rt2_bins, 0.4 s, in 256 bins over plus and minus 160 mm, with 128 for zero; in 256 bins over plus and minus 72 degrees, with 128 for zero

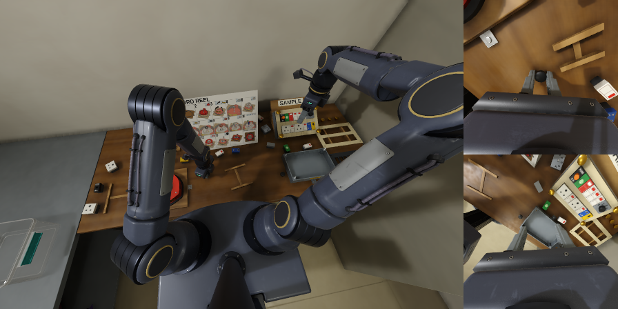R 442 -379 1115, 0 0 -100, 71 -71 0, 58. L 379 64 820, 0 0 -100, 87 -50 0, 23. Base. Camera 39 -12 1588, 49 -8 -87, -16 -99 0

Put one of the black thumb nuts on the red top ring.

0 128 128 128 128 128 128 120 128 128 150 128 128 128 228 128 128 128
